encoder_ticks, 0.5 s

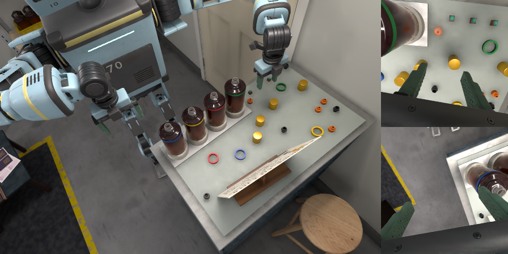R joints 124 29 -97 115 -69 86 -96, 355 -86 288, 0 1 -100, 0 100 1, 110. L joints 114 78 -107 104 92 -86 26, 399 464 174, 0 0 -100, 0 100 0, 59. Torso joints 506. Base. Camera 863 -2 910, -51 13 -85, 45 88 -14
3456,2383,949,3359,1260,3025,955,110,3343,2936,836,3237,3096,1068,2343,59,506,0,0,2048

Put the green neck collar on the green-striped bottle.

3456,2383,949,3359,1261,3025,955,110,3248,3008,813,3129,3065,1177,2169,59,506,0,0,2048
